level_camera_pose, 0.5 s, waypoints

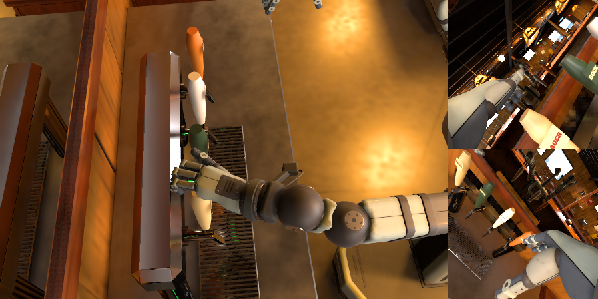R 106 616 703, 0 100 0, -100 0 -6, 81, tips 13 -10 103, 18 89 104, 3 90 105, -11 90 102. L -85 705 354, -57 79 22, 74 61 -27, 0, tips 54 -81 67, 19 -68 88, 4 -71 93, -12 -66 89. Camera 2136, -4 85 52, 100 5 0
R527654426500600500400500494081t500500500i500500500m500500500r500500500 L479676338443579522574561473000t500500500i500500500m500500500r500500500

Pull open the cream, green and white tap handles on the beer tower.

L477682339443579522574561473000t500500499
